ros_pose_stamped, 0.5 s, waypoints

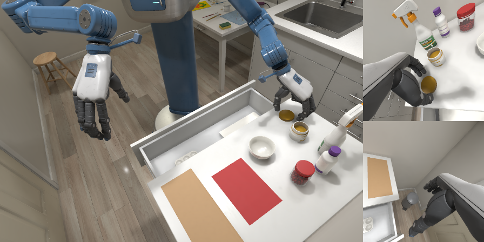R 807 96 470, 0 0 -100, 100 0 0, 136, tips 21 -15 175, 30 148 177, 6 149 178, -18 150 173, -40 147 146. L 462 700 211, -1 0 -100, -38 -92 0, 76, tips 21 -18 177, 33 -115 178, 9 -115 178, -14 -57 94, -31 -55 85. Camera 1196 475 945, -62 -25 -74, -24 96 -12
right_pose: {position: {x: 0.8069, y: 0.0956, z: 0.4702}, orientation: {x: -0.707, y: -0.707, z: 0.001, w: 0.000}}
right_gripper: {position: 0.1363}
right_thumb: {thumb_x: 0.0212, thumb_y: -0.0155, thumb_z: 0.1753}
right_index: {index_x: 0.0299, index_y: 0.1484, index_z: 0.1770}
right_middle: {middle_x: 0.0056, middle_y: 0.1492, middle_z: 0.1779}
right_ring: {ring_x: -0.0178, ring_y: 0.1497, ring_z: 0.1727}
right_little: {little_x: -0.0399, little_y: 0.1470, little_z: 0.1459}
left_pose: {position: {x: 0.4622, y: 0.6998, z: 0.2107}, orientation: {x: -0.981, y: 0.196, z: 0.003, w: 0.000}}
left_gripper: {position: 0.0756}
left_thumb: {thumb_x: 0.0214, thumb_y: -0.0182, thumb_z: 0.1768}
left_index: {index_x: 0.0334, index_y: -0.1150, index_z: 0.1780}
left_middle: {middle_x: 0.0090, middle_y: -0.1153, middle_z: 0.1779}
left_ring: {ring_x: -0.0140, ring_y: -0.0569, ring_z: 0.0938}
left_little: {little_x: -0.0306, little_y: -0.0555, little_z: 0.0850}

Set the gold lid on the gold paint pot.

right_pose: {position: {x: 0.8068, y: 0.0954, z: 0.4703}, orientation: {x: -0.707, y: -0.707, z: 0.001, w: 0.000}}
left_pose: {position: {x: 0.4624, y: 0.6999, z: 0.1981}, orientation: {x: -0.981, y: 0.196, z: 0.003, w: 0.001}}
left_gripper: {position: 0.0758}
left_thumb: {thumb_x: 0.0214, thumb_y: -0.0179, thumb_z: 0.1768}
left_index: {index_x: 0.0336, index_y: -0.1152, index_z: 0.1780}
left_middle: {middle_x: 0.0085, middle_y: -0.1153, middle_z: 0.1779}
left_ring: {ring_x: -0.0140, ring_y: -0.0570, ring_z: 0.0935}
left_little: {little_x: -0.0295, little_y: -0.0555, little_z: 0.0848}
